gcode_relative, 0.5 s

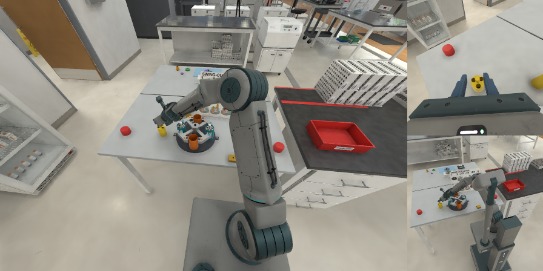R 546 475 144, 40 63 -66, 84 -55 -1, 38. Base. Head 6 50. Camera -1 158 690, 64 7 -76, 11 -99 0

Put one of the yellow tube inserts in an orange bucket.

G91 G1 X9.4 Y8.0 Z-40.4
